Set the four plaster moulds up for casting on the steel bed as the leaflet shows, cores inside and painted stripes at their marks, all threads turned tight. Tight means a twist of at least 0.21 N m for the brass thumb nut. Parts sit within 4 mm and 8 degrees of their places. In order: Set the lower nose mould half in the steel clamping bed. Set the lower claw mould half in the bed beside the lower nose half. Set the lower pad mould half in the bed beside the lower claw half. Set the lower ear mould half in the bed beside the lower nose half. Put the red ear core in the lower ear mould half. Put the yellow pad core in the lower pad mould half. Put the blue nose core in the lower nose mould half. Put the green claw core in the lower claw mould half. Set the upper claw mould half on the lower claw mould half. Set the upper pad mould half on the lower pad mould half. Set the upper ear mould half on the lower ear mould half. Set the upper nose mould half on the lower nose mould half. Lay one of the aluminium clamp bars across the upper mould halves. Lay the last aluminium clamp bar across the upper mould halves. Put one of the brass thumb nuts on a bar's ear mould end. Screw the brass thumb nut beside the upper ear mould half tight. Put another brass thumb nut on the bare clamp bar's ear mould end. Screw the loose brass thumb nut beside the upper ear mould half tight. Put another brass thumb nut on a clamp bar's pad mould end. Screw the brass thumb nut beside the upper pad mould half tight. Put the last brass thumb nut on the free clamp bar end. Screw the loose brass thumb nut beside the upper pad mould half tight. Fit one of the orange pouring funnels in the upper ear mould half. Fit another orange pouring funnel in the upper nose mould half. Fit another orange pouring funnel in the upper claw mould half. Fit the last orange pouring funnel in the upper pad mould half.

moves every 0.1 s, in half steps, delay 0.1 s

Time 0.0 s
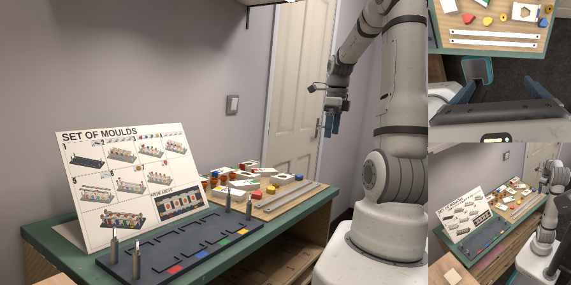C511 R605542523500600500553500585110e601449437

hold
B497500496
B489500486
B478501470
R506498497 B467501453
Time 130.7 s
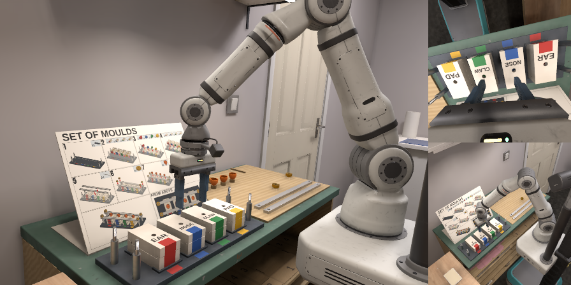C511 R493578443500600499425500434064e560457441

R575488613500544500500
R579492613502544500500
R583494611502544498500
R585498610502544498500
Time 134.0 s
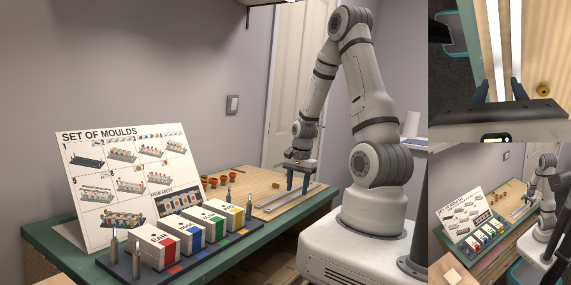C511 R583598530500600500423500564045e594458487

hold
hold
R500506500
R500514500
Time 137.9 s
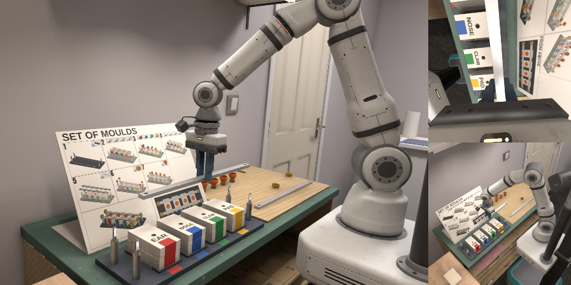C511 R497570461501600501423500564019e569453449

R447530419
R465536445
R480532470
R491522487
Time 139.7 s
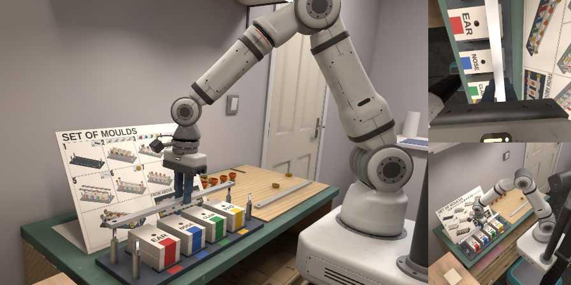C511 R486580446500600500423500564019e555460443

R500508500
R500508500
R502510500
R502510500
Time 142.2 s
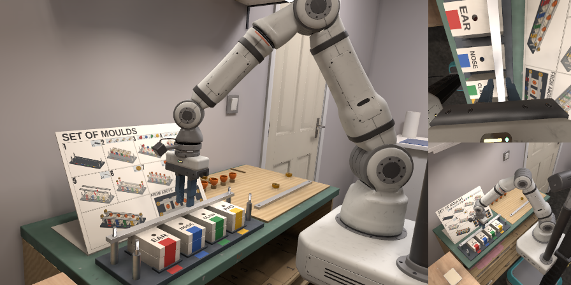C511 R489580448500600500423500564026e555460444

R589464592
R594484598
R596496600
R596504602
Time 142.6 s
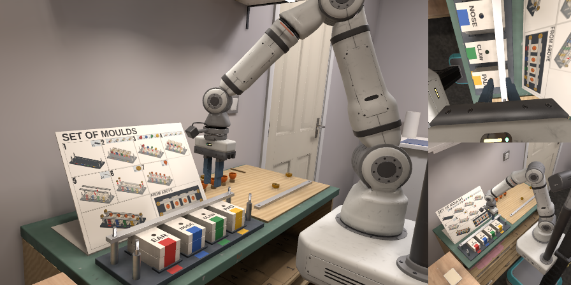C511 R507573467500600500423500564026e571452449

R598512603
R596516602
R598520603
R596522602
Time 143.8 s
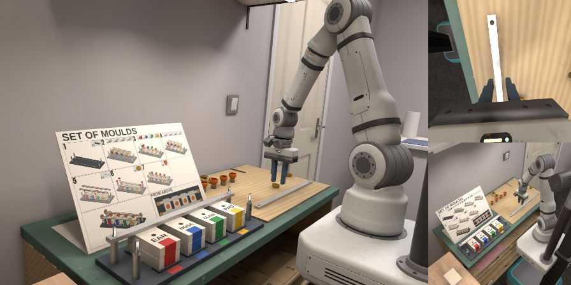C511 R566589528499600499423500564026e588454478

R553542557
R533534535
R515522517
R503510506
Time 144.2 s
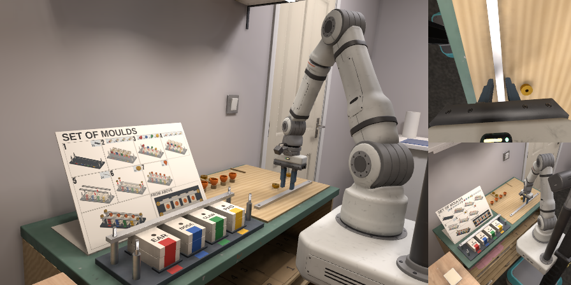C511 R576597538500600499423500564026e590460490

hold
R500502500
hold
hold
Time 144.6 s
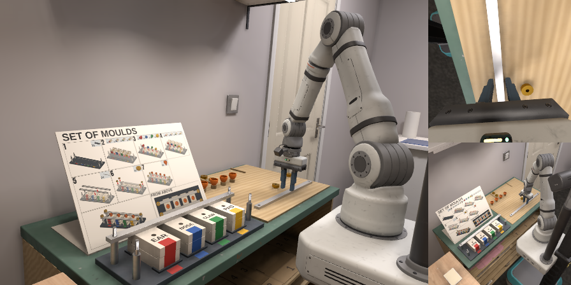C511 R576598539500600500423500564026e590461492

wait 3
R500516500
R500530498
R500526498
hold
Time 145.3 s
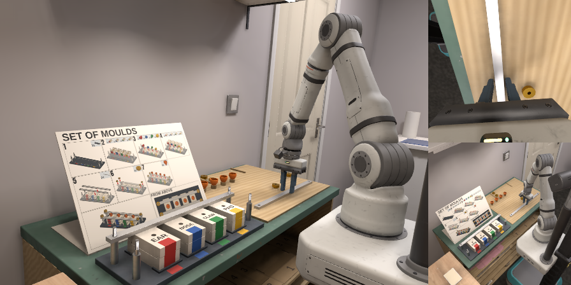C511 R576601538500600500423500564026e589462494

hold
hold
R500500502500500500485
hold
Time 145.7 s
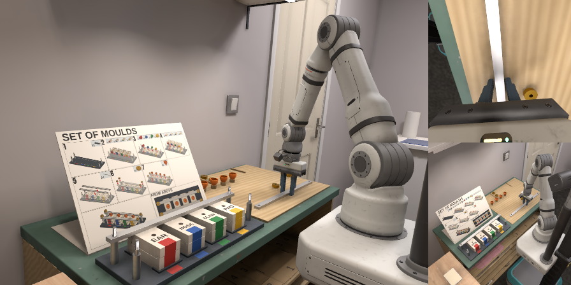C511 R576602538500600500423500564026e589463495

hold
hold
hold
hold
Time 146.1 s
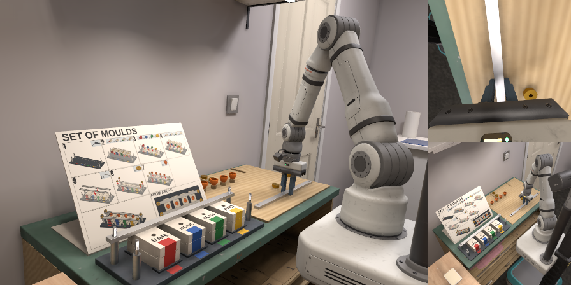C511 R576602538500600500423500564019e589463495

R500494498
R498474496
R493448489
R471428463
R449420435
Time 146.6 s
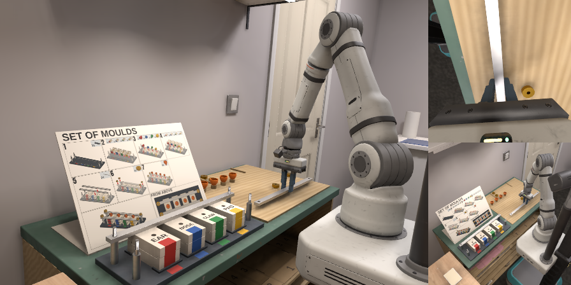C511 R576597538500600500423500564019e590460491

R427426416
R416442407
R408456402
R404464402
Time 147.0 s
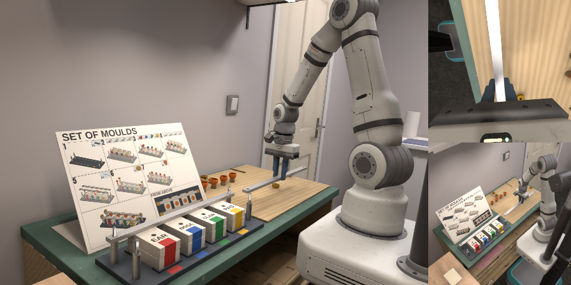C511 R562583522501600501423500564019e589452471

R402470401
R400476401
R400480401
R402482397
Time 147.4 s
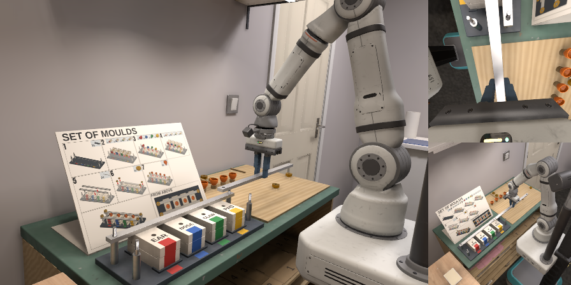C511 R542576502501600501423500564019e587449459

R405484394
R407488392
R411494388
R420496383
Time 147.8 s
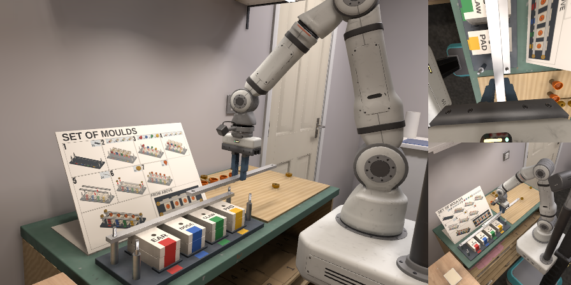C511 R522573480501600501423500564019e581449452

R428500377
R437502372
R448508375
R462514382
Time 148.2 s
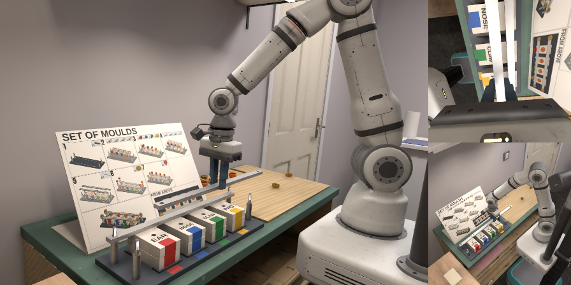C511 R507573455500600501423500564019e573451446

R476520404
R486522431
R493518463
R497512486
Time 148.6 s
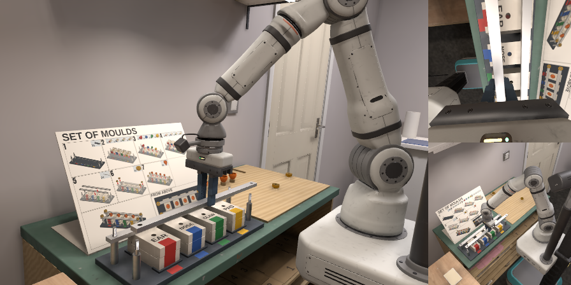C511 R501577435500600501423500564019e567454439

R500504496
hold
hold
hold
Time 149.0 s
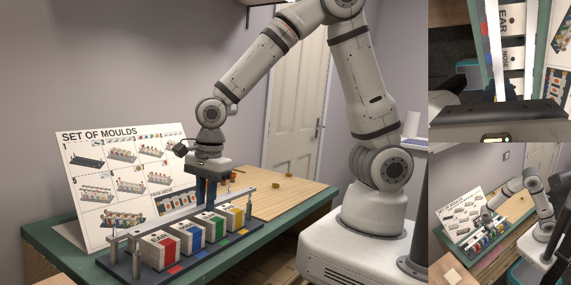C511 R501578434500600500423500564019e566454438

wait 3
R500500500
R500502500
R500506500
R500508500
R500508500
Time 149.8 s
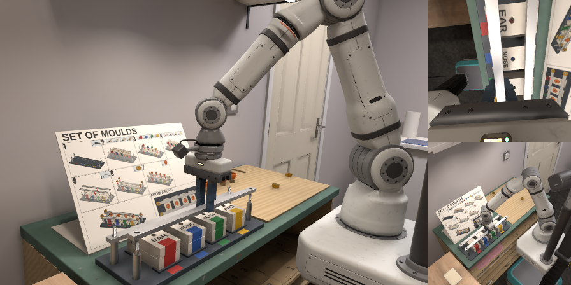C511 R501579434500600500423500564019e565454438

R500508500
R500510500
R500510500
R500508500
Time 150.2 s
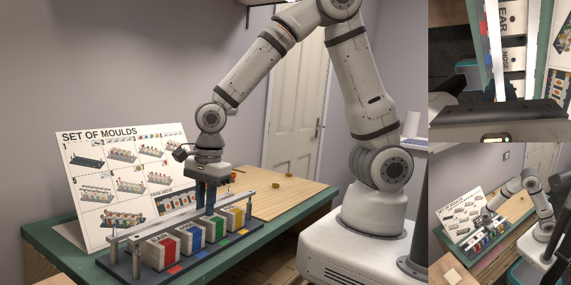C511 R500582434500600500423500564019e563455438

R500508500
R502508500
R502508500
R500508500
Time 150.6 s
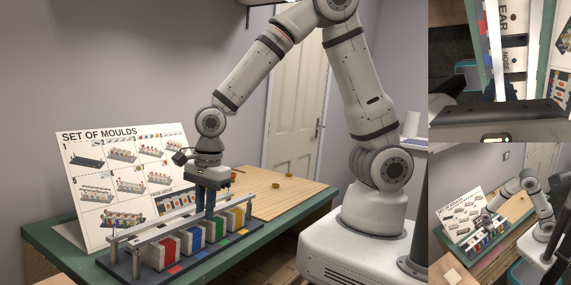C511 R500584434500600500423500564019e562456438

R500508500
R500508500
R500508500
R500508500
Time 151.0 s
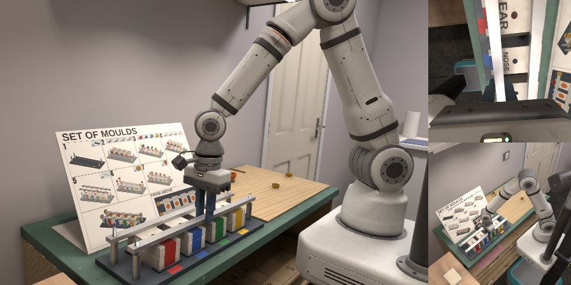C511 R501586434500600500423500564019e560457438

R500510500
hold
R502502500
hold
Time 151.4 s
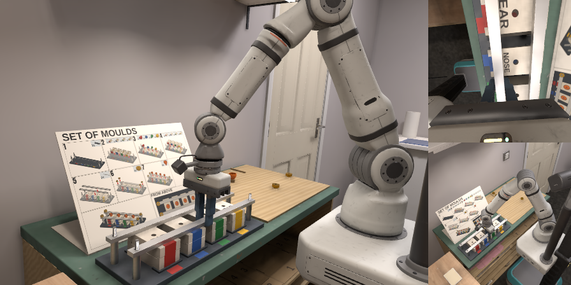C511 R500588434500600500423500564019e559457438

hold
R500502500500500500518
hold
hold
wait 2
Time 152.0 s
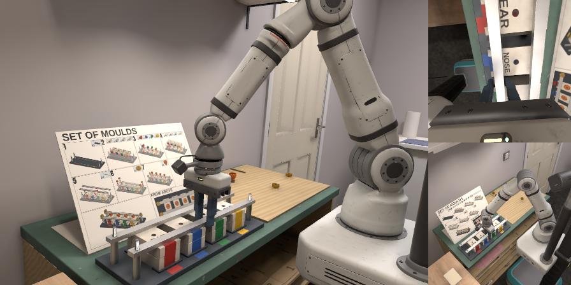C511 R501588434500600500423500564031e559458438

hold
R502486502
R503466506
R516448529500496500500
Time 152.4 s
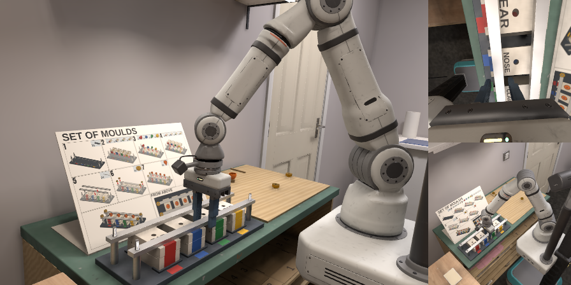C511 R501587434500600500423500564037e559457438

R535442563500494500500
R550452593500492500500
R559468609500488500500
R562484616500488500500
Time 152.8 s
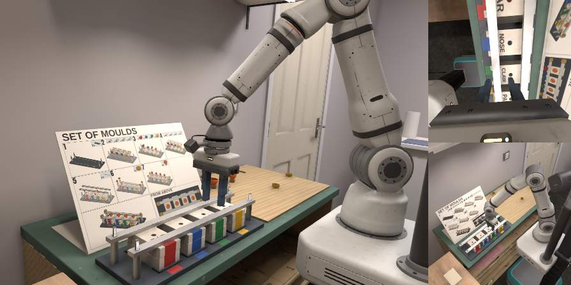C511 R507577445500600500421500561037e572452443

R564494618500488498500
R566500620502488498500
R566504620502488500500
R566508620502488500500
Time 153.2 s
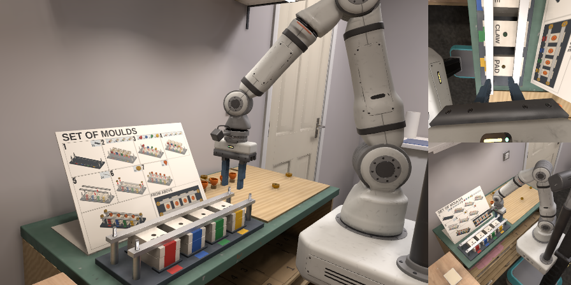C511 R520575469500600499416501554037e581449449

R566512618502488498500
R564516618502486498500
R564518620502486500500
R564520620502488500500
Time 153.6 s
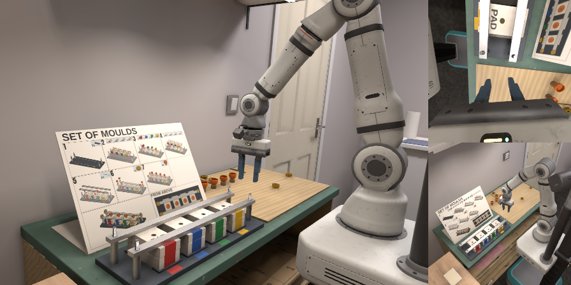C511 R534577493500600499411500546037e584449457

R564524618502488498500
R564526618502488498500
R564528618502488498500
R564530618502488500500
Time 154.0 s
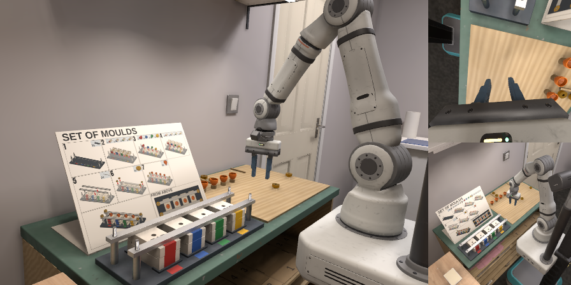C511 R547581517500600499408500538037e584452470

R564534616502488500500
R561538612502488500500
R555540603502490498500
R547540586502492498500
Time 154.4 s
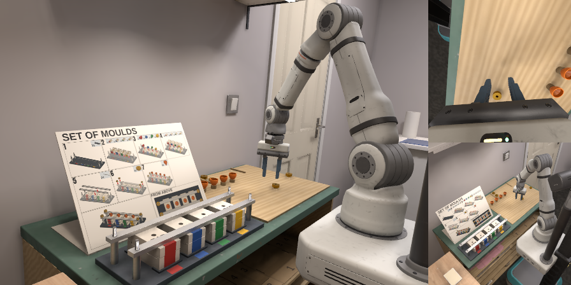C511 R561588541499600499405500530037e585459486

R535538563502494498500
R521530538502496500500
R509518517
R501508506
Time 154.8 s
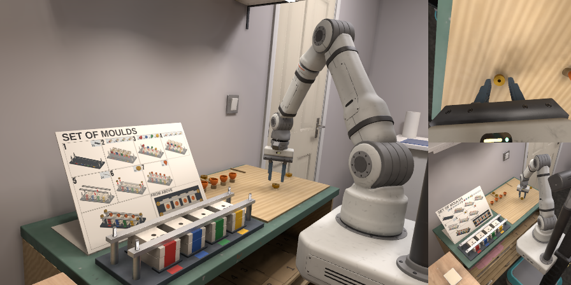C511 R568595555500600499403500526037e587466498

hold
R500502500
hold
hold
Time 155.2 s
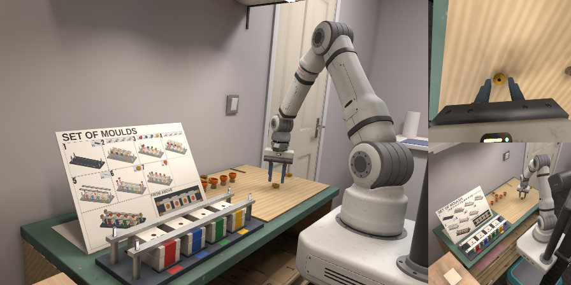C511 R569596555500600500403500526037e587466499

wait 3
R500510500
R500522500
R500528500
R500524500
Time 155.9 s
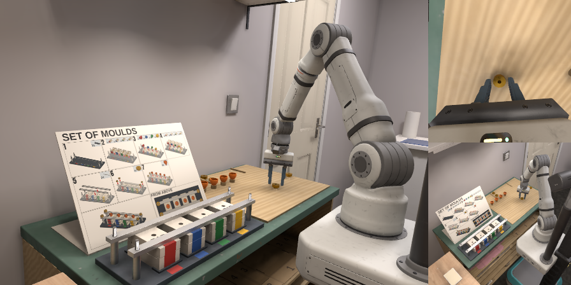C511 R569599555500600500403500526037e586467501

hold
R500504500
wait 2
R502500500500500500484
hold
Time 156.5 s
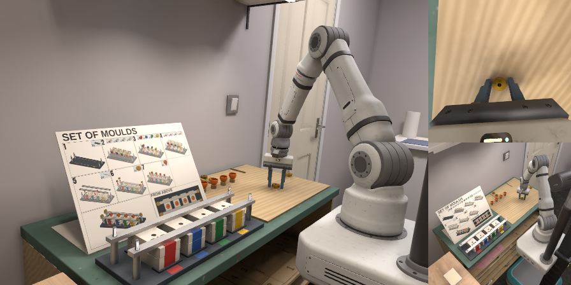C511 R569602555500600500403500526037e585469503

R500498500
hold
hold
hold
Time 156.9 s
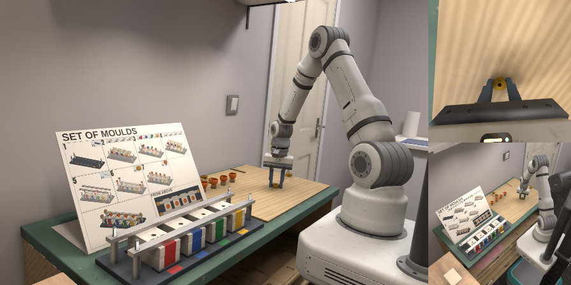C511 R569602555500600500403500526029e586469502

R498488498500498500500
R495466492500496500500
R478446472500490500500
R455434442500480500500
R437438416498472500500
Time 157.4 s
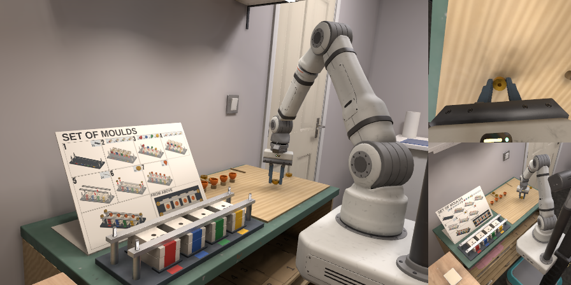C511 R567596553500600500403500522029e586465498

R426446401498468500500
R422458397498466500500
R419466393500464500500
R419472393500464500500
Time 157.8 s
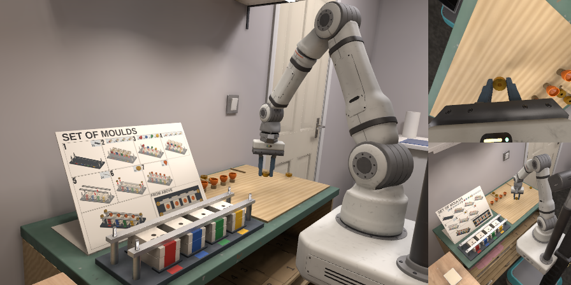C511 R552584534500600500400500500029e583457481

R417474393498464502500
R417478391498464502500
R417480391498464500500
R417482391498464500500
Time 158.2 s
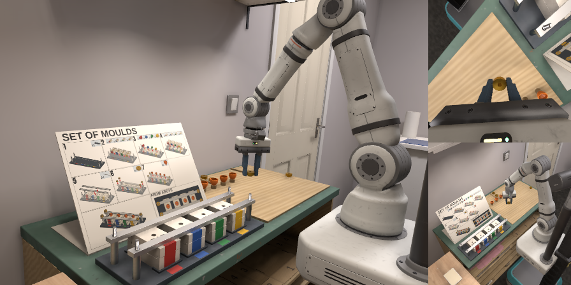C511 R535579512500600500403500474029e580453467

R417484391498464502500
R417488391498462502500
R415488390498462502500
R415490390498464500500
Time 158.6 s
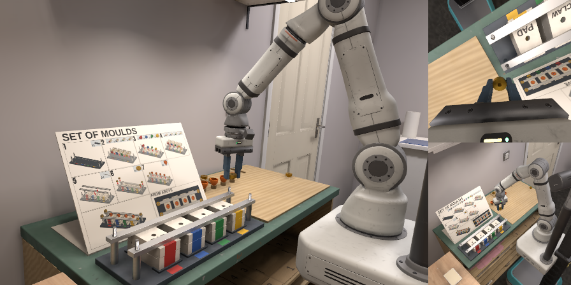C511 R518576489500600500413500450029e575452458

R415492390498464500500
R415494388498464500500
R415494390498464502500
R415496390498462502500
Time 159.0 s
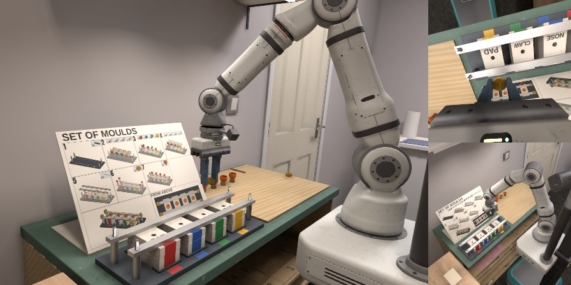C511 R500574467501600500430501429029e567454450

R415498390500462502500
R415500388500464500500
R415502388498464500500
R415504390498462502500
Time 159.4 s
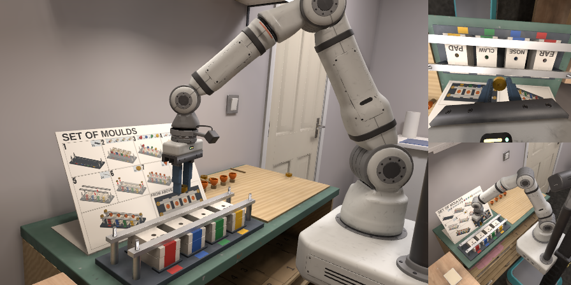C511 R483573444501600501451501413029e556459442

R415506390498462502500
R417508393498464500500
R422512399500468500500
R435518416500472502500
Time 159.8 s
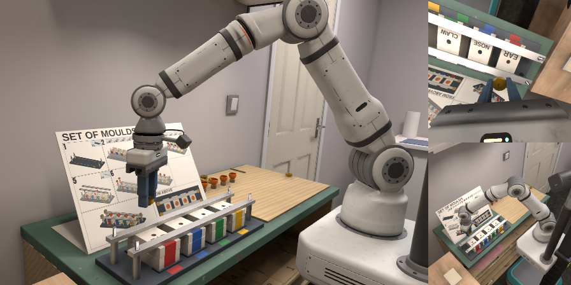C511 R465574422501600500476500403029e544468432

R453520438498478502500
R471518461498486500500
R485514483
R494508496
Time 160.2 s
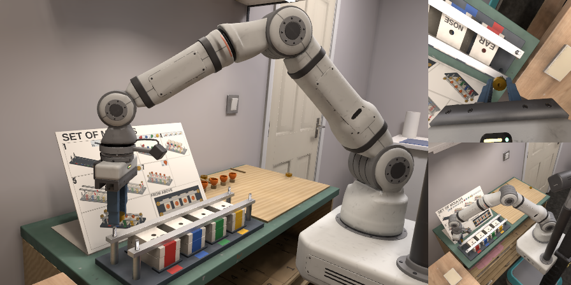C511 R455577408501600500492500400029e535477425

R498502500500500502500
hold
hold
hold
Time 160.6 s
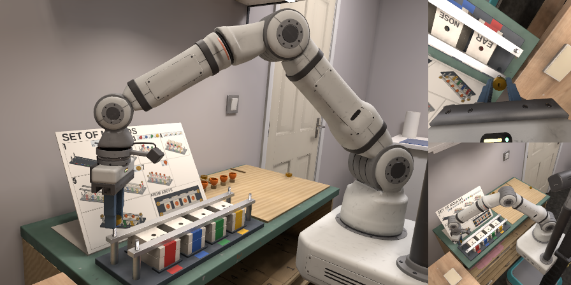C511 R454578407500600500492500400029e534478425

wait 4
R502502500
R502506500
R500508500
R500510500
R500510500
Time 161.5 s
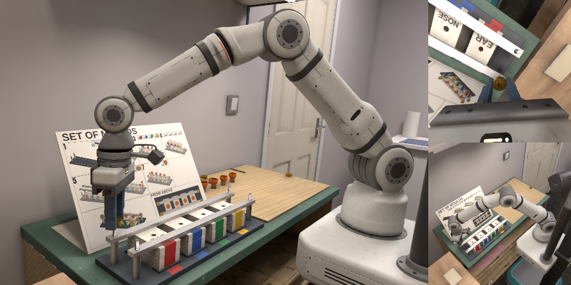C511 R454579407500600500492500400029e534478425

R500510500
R500510500
R500510500
R500508500
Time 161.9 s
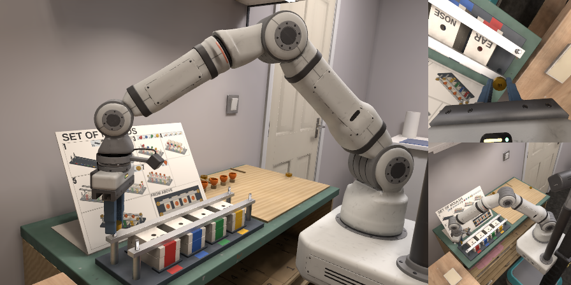C511 R454582407500600500492500400029e533479425

R500508500
R500510500
R500508500
R500500500
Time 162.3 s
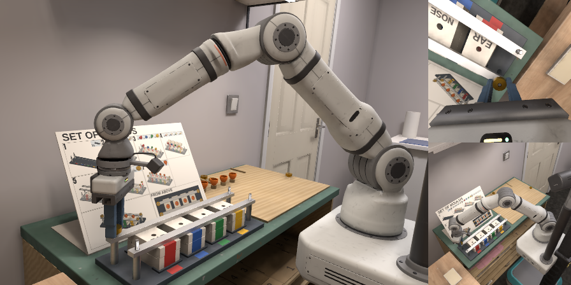C511 R454584407500600500492500400029e533480424

hold
hold
hold
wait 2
R500500500500548500500
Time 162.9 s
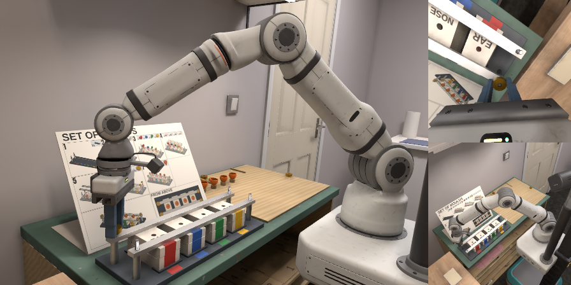C511 R454584407500600500492500400029e533480424

R500500502500598500500
R500500502500620500500
R500500502500622500500
R500500502500622500500
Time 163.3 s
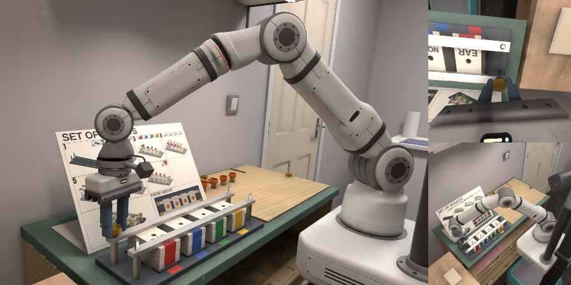C511 R454584407500600500441500419029e533479425

R500500502500622500500
R500500502500622500500
R502500500500622498500
R502500500500622498500
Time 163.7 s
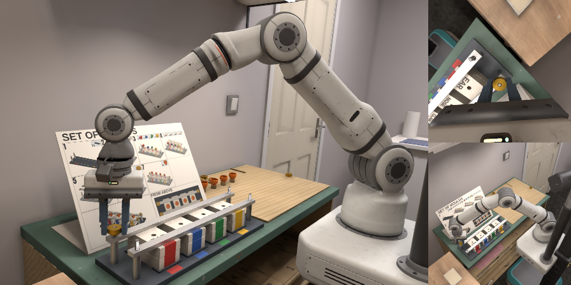C511 R454584407500600500400500494029e533479424

R502500500500622500500
R502500500498622500500
R502500500498622500500
R502500500500622498500
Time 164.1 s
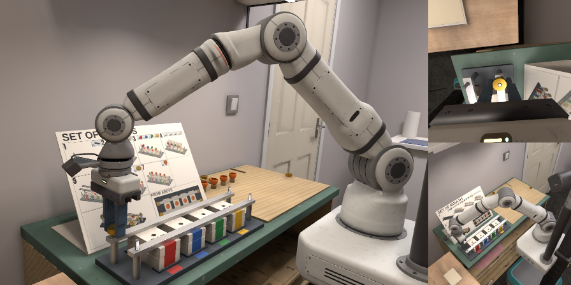C511 R454584407500600500432500573029e533479424

R502500500498622498500
R502500500498622500500
R500500500500622500500
R500500500498622498500
